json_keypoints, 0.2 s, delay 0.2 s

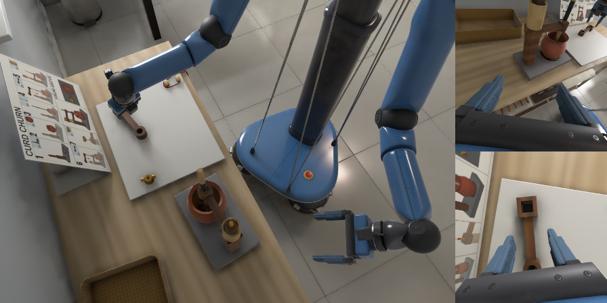R 543 -464 91, -5 -36 -93, -99 11 1, 57. L 558 288 213, 42 -71 -57, -86 -50 -1, 94. Base. Camera 822 215 1054, -34 -28 -90, -61 80 -2
{"right": {"points": [548.4, -420.7, 202.7, 581.2, -467.9, 90.5, 504.4, -459.3, 91.0]}, "left": {"points": [507.9, 373.1, 280.6, 509.0, 259.3, 212.1, 607.4, 316.8, 213.0]}, "base": [0.0, 0.0, 0.000]}

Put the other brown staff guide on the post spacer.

{"right": {"points": [548.0, -472.0, 185.6, 576.8, -520.0, 72.7, 501.6, -504.6, 73.1]}, "base": [0.0, 0.1, 0.000]}
